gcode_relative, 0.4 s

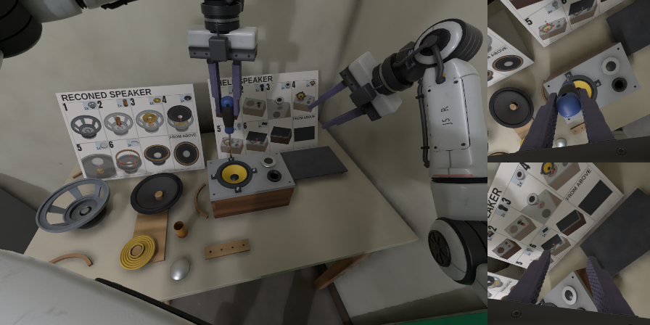R 652 -34 251, 37 51 -78, -27 -74 -62, 57. L 536 195 293, 0 0 -100, 16 -99 0, 33. Base. Head 18 46. Camera 146 25 535, 66 22 -72, 31 -95 0

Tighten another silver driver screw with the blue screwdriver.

T2 G91 G1 X0.4 Y0.0 Z-0.1 A0.0 B0.5 C-45.2 S1.1
